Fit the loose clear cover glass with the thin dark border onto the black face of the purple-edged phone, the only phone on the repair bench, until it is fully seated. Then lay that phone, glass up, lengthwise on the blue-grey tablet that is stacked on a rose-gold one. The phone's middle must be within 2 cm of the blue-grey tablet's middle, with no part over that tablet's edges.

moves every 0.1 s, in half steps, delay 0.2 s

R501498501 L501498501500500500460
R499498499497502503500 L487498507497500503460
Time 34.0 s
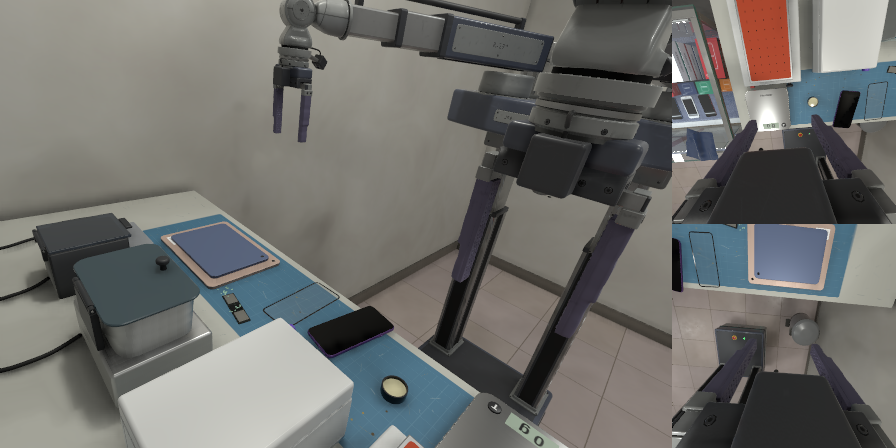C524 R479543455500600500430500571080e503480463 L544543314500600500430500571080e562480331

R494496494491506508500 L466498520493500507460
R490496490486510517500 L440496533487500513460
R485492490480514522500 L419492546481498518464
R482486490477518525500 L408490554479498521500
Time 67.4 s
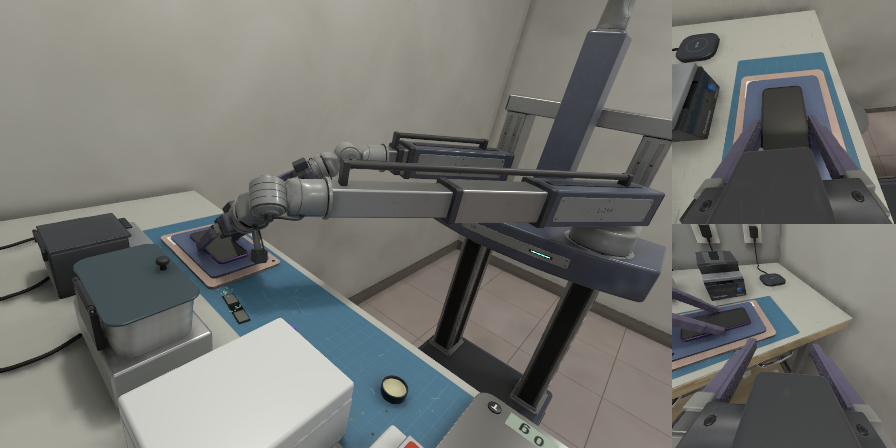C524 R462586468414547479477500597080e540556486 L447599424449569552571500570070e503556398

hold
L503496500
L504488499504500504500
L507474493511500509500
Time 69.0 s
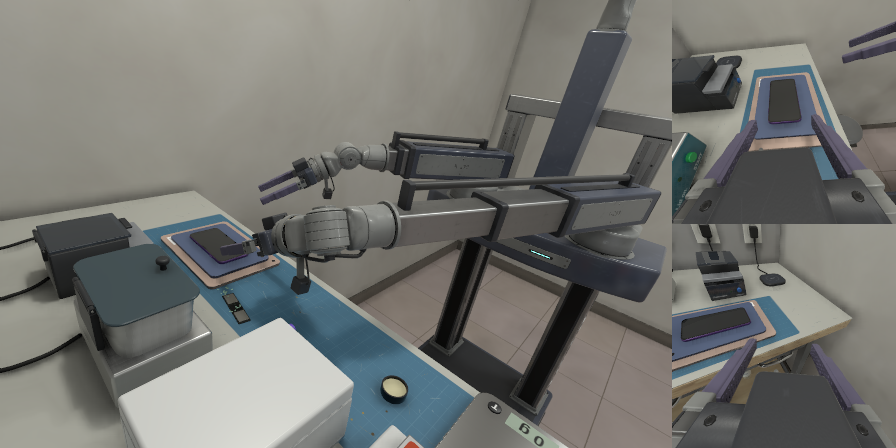C524 R462585468414547479477500597080e540556486 L466587404439550562571500570080e527556376

hold
hold
hold
L503496500
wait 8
L501498501
hold
hold
hold
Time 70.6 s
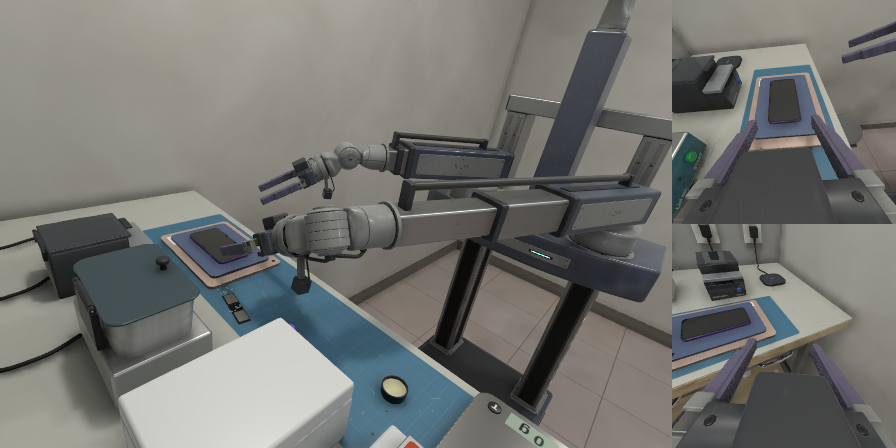C524 R462586468414547479477500597080e540556486 L466587404439550562571500570080e527556376

hold
hold
hold
hold
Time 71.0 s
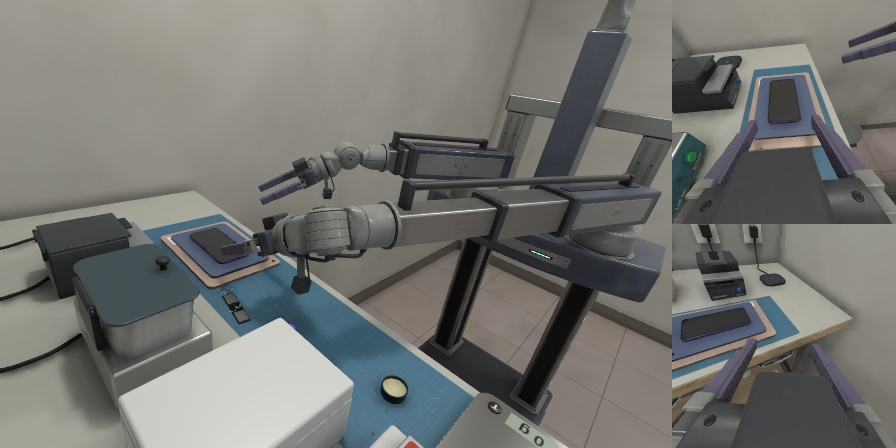C524 R462586468414547479477500597080e540556486 L466587404439550562571500570080e527556376

done
